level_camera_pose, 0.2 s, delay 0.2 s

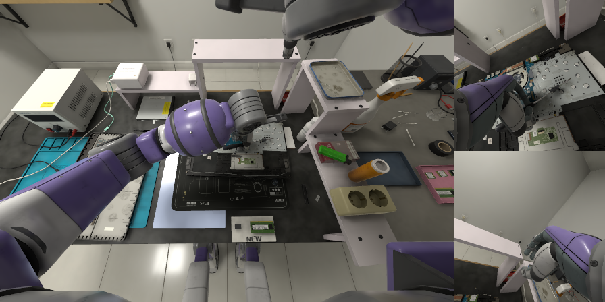R 124 163 316, 16 91 38, 34 -42 84, 24, tips 15 28 124, 24 67 125, 6 66 125, -10 40 66. L 61 464 255, 13 94 -33, 19 -35 -92, 0, tips 19 -40 105, 19 -57 108, 6 -45 62, -10 -44 55. Base. Head 0 63. Camera 500, 0 89 45, 100 0 0
R531541329516591538534458584024t500500500i500500500m500500500r500500500 L515616314513594467519465408000t500500500i500500500m500500500r500500500 B500500500 E500500

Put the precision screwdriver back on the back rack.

L516617314512594467520465408000t502476482i507526476 E500499
